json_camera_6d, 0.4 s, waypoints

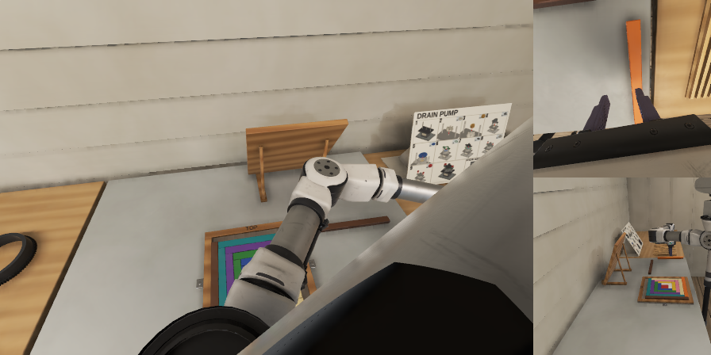R 474 219 610, 0 71 71, 96 -19 19, 46. Base. Camera 657, 0 -68 -73
{"arm": {"position": [0.474, 0.219, 0.610], "rotation": [-0.271, -0.681, 0.680, 0.963, -0.190, 0.193], "gripper": 0.046}, "base": [0.000, 0.000, 0.000]}

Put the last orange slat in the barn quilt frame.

{"arm": {"position": [0.504, 0.244, 0.632], "rotation": [-0.164, -0.714, 0.680, 0.987, -0.117, 0.114], "gripper": 0.046}, "base": [0.000, 0.000, 0.000]}
